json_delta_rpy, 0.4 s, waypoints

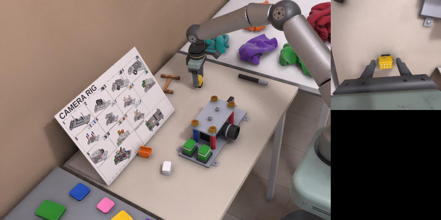R 664 -155 37, 0 0 -100, -23 97 0, 60. Base. Camera -24 941 1063, 47 -57 -68, -83 -55 -10

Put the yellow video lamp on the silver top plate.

{"arm": {"position": {"x": 0.0, "y": 0.0, "z": 0.2}, "grip": 0.25}}
